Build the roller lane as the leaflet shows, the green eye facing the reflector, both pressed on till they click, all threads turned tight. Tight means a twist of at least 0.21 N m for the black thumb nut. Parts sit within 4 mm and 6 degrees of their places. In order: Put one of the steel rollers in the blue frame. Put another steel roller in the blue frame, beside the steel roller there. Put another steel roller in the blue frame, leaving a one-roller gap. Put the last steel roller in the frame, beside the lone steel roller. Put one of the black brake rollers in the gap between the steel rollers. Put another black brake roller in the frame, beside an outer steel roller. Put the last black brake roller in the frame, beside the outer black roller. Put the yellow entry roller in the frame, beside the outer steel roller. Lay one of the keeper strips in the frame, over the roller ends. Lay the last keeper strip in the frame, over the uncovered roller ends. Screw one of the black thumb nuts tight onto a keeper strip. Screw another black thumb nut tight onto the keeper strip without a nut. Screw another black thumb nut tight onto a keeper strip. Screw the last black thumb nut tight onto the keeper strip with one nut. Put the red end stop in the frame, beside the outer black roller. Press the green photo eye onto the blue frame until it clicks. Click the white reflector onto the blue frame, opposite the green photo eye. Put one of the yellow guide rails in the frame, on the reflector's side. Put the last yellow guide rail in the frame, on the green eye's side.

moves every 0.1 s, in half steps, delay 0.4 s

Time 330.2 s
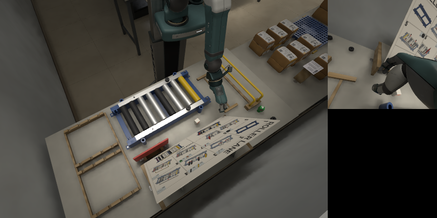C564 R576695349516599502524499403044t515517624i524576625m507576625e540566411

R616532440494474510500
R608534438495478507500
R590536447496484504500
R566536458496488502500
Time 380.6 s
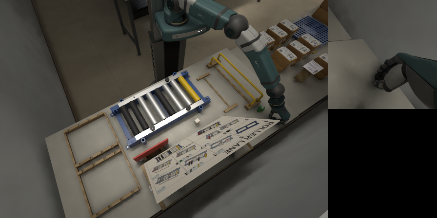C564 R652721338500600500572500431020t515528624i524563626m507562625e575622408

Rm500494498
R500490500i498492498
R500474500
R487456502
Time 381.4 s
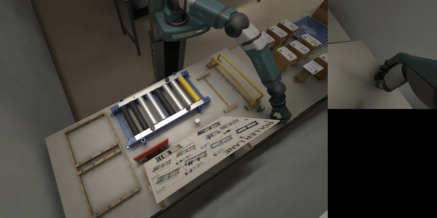C564 R652716338500600500572500430020t515528624i524563626m507562625e575616408

R385474517501512502500t502519494i498489496m500491496
R385478517501512502500t502520494
R385480517501514502500
R385480517501514502500
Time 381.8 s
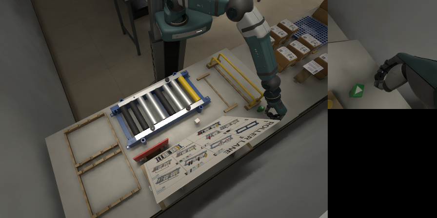C564 R635707341500600499568499427020t515528624i524563626m506562625e568595408

R385480517501514502500
R385482515501516502500
R383482516503518501500
R383484516503518501500
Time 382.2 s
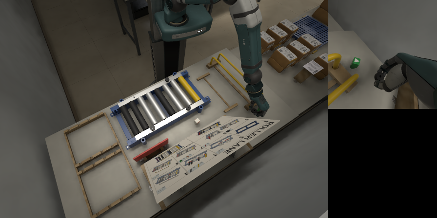C564 R612702345500600499561499421019t515528624i524563625m507562625e558580409

R385484515501518502500
R384486513501518502500
R382486514501520502500
R383486516500522500500
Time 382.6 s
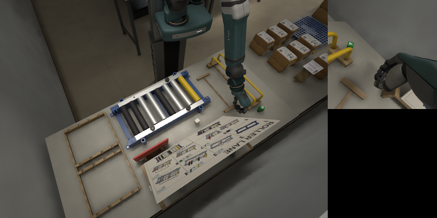C564 R588698349500600500551500414019t515528624i524563625m507562625e547570411

R383488516500524500500
R383490516501524502500
R382490514501524502500
R380490515501526502500
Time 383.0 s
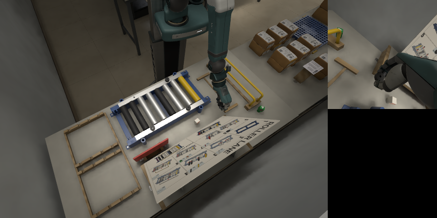C564 R565695352500600500538500407019t515528624i524563625m507562625e536563412

R380492515501528502500
R381494517501528502500
R380494515501530502500
R378496516501530502500
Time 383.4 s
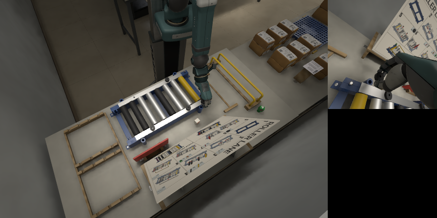C564 R541693356500600500520500402019t515528624i523563625m507562625e525558414

R377496517501530502500
R378498516500532500500
R378498516500532500500
R377500517501532502500
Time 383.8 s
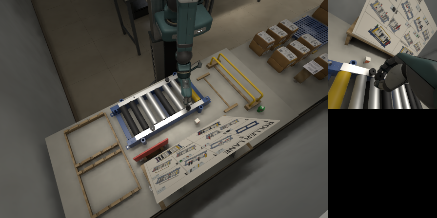C564 R518692360500600500500500400019t515528624i523563625m507562625e514556417

R377500518501532502500
R377502518499530503500
R377502518499530503500
R377504518501530502500
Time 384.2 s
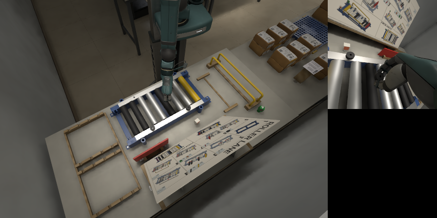C564 R494691363501600500477501403019t515528624i523563625m507562625e503555419

R376504519500530500500
R384506518500528500500
R396512516501524502500
R424518513501516502500
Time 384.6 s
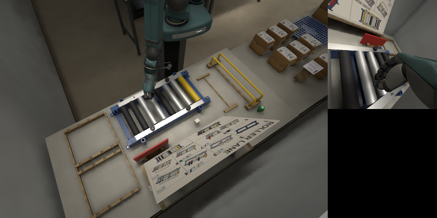C564 R470692367500600500457500410019t515528624i523563625m507562625e492556421

R457522508
R482520504t501517495i499491497m499494498
Rt501514496i499492498m499495498
hold
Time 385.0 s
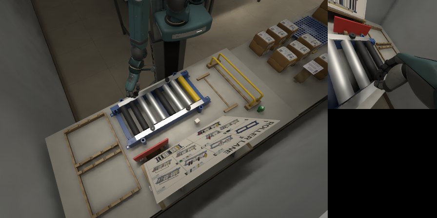C564 R450694370501600500442501418019t515528624i523563625m507562625e482559422

hold
hold
R501510506500502500500
R502520513497504499500
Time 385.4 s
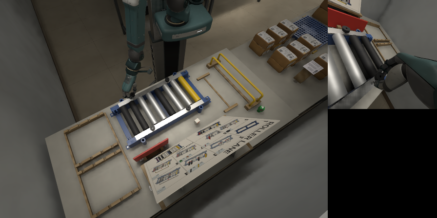C564 R448697370500600500442500419020t515528624i524563626m506562625e480561421

R501522511
R501518506
R501514502
R501512502
R500506500
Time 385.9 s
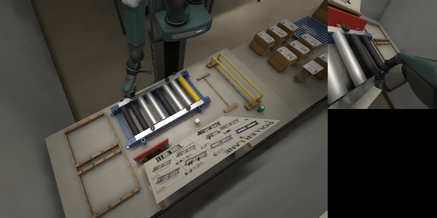C564 R448699372500600499440500420020t515528624i524563626m506562625e478563419

hold
hold
R500504500t500511497i499493498m500496498
R500508500t500504499i500498499m500499499
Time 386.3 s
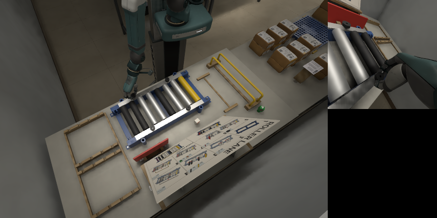C564 R448702372500600499440500420020t515528624i524563626m506562625e477565418

Rt500499500i500501500m500501500
R500502500t500497500i500503500m500503500
R497500495496500504500t500495500i500505500m500505500
R494500487488498508500t500490500i500511500m500511500
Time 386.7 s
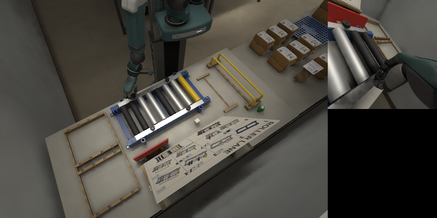C564 R448703372500600499440500420020t515528624i524563626m506562625e477566417

R493500486i500508500m500509500
R496500487
R505500478498496501500t501498500
R509500464498492501500t501501500
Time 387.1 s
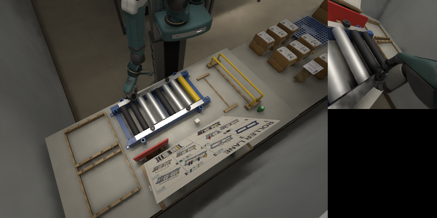C564 R448703372498600497440497420030t515523624i524568626m506567625e476567416

R498500456t501503500
R480500461t501506500
R463500476500504500500t500509499
R455500495500508500500t497510499
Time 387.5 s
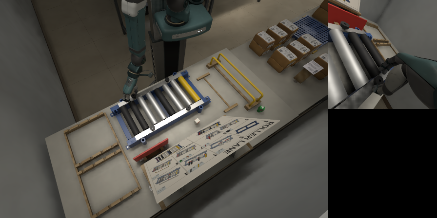C564 R448703368496600494442493419047t515513625i524575626m506574625e477568415

R461500520500510500500t494507499
R477502538500508500500t493503500
R502502544t494499500
R522502540t496497500
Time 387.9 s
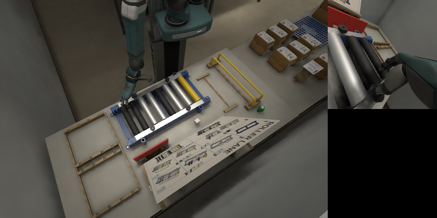C564 R443703361496600494442493419043t521517624i524575626m506575625e475570414

R537500524500496500500t499494501
R543500505500492500500t501493501
R538500481500490500500t504493501
R525502465500492500500t509496501
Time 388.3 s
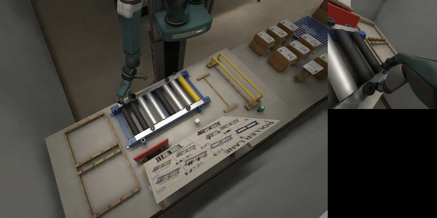C564 R440703368496600494438493422035t512525623i524575626m506575625e474568417

R501500457t510501501
R480500459t509507500
R463500474500504500500t504510500
R456500493500508500500t499511499
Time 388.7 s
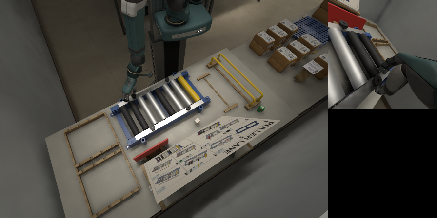C564 R448703368496600494442493419047t508512624i524575626m506575625e477568415

R461500517500510500500t495509499
R476502537500508500500t493504500
R500502545t493500500
R520502541t494496501
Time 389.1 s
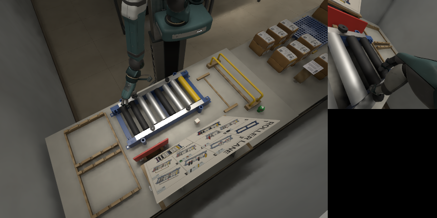C564 R443703361496600494442493419044t523516625i524575626m506575625e475570414

R539502525500496500500t496492501
R545502505500492500500t499490501
R540502482500490500500t503490501
R525500465500492500500t509494501
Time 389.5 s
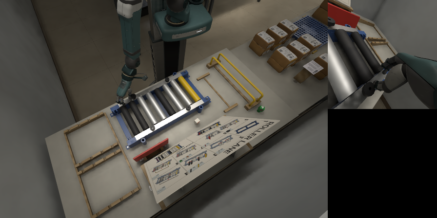C564 R440703369496600494438493422033t514527623i524575626m506575625e474568417

R501500457t510500501
R480500459t509506501
R463500474500504500500t505510500
R456500493500508500500t500512500
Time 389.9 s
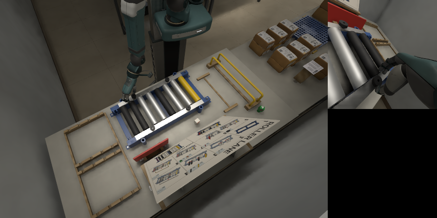C564 R448703368496600494442493419047t508512624i524575626m506575625e477568415

R461500517500510500500t495510499
R476502537500508500500t492505499
R502502544t491500499
R522502540t493496500
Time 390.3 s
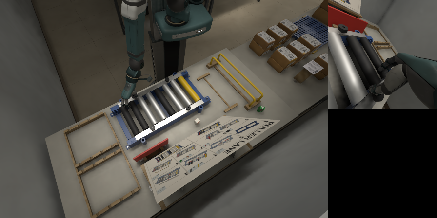C564 R443703361496600494442493419045t524515625i524575626m506575625e475570414

R537502524500496500500t496493501
R543500505500492500500t499490502
R538500483500490500500t503490502
R527500464500492500500t509494501
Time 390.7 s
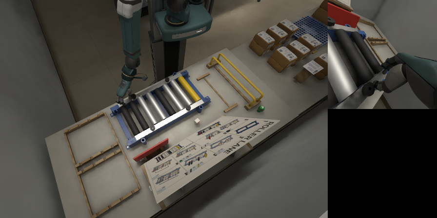C564 R440703368496600494438493422032t514527623i524575626m506575625e474568417

R503502456t511500501
R480502459t510506500
R463500474500504500500t505510500
R456498493500508500500t500512499
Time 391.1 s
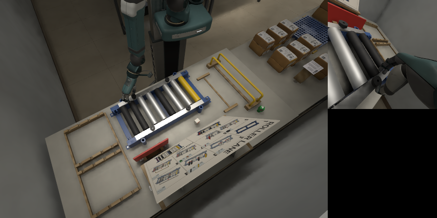C564 R447703368496600494442493419047t507512624i524575626m506575625e477568415

R462500519500508500500t495510499
R476502537500508500500t492505499
R499502543t492500500
R520502541t493496501
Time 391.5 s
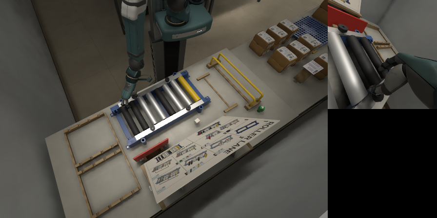C564 R443703361496600494442493419045t524514625i524575626m506575625e475570414

R537502526500496500500t496493501
R545502505500492500500t499491502
R540502482500490500500t503492501
R527500464500492500500t508495501
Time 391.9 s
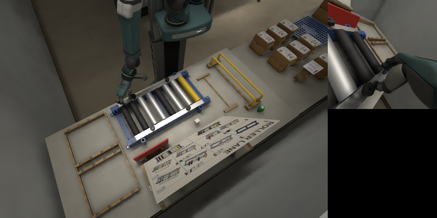C564 R440703368496600494438493422033t515527623i524575626m506575625e474568417

R503500456500494500500t511500501
R479500457t509506500
R463500474500504500500t505509500
R454500494498508501500t500512500
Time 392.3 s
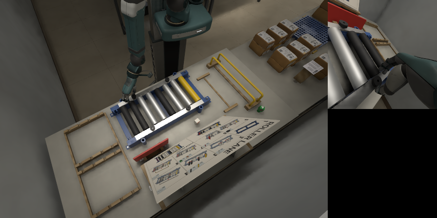C564 R448703368496600494442493419047t507513624i524575626m506575625e477568415

R462500519498510501500t495509500
R475502535500510500500t492505499
R489500528t493500499
R497500513t494497500
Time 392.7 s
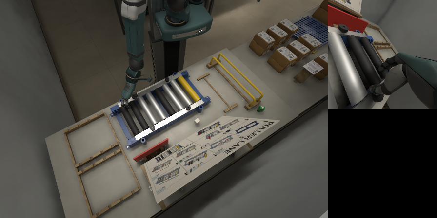C564 R443703361496600494442493419045t524515625i524575626m506575625e475570414

Rt496496500
Rt498496501
R501500502t501497501
R510500515t502499500
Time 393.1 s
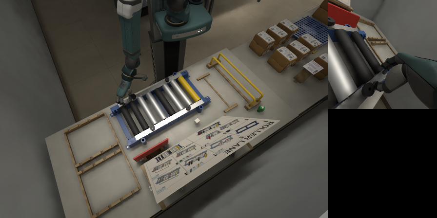C564 R439703366496600494438493422036t516523624i524575626m506575625e473569416

R522500527t502500500
R538500522500496500500
R544500507500494500500
R534502501502494499500t506491502
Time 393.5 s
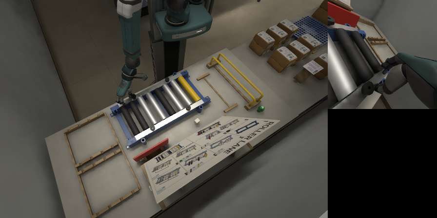C564 R439703367496600494438493422041t514519625i524575626m506575625e473569416

R520502504t512487503
R514502506t518484503
Rt521482503
Rt524481503
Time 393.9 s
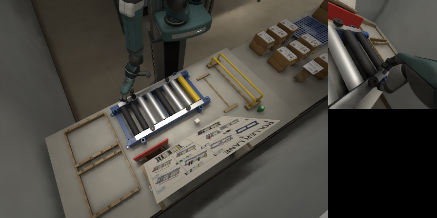C564 R444703369495600494440492420030t503530622i524575626m506575625e475568416

Rt528482503
Rt523493500
R493500499t498505500
R501500484500498500500t489509500
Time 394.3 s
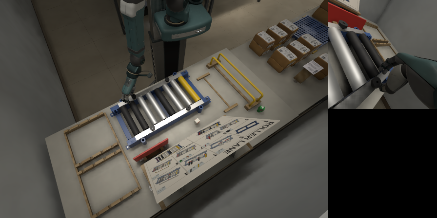C564 R446703369496600495442493419038t501522622i524575626m506575625e476568416

R510500466500494500500t488508500
R499500458t493505500
R483500461500498500500t496506499
R483498475t496508499
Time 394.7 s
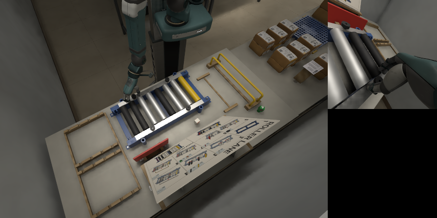C564 R447703369496600494441493419047t524513625i524575626m506575625e476568415

Rt494509499
Rt494505499
R502500499
R497500499t496500500
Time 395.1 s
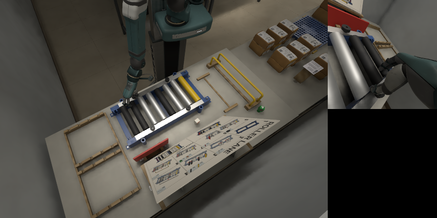C564 R446703361497600495443494418042t518518624i524575626m506575625e477569413

R481500503500504500500t498498500
R466500508500508500500t499497501
R466502521500510500500t499496501
R474502533500508500500t500496501
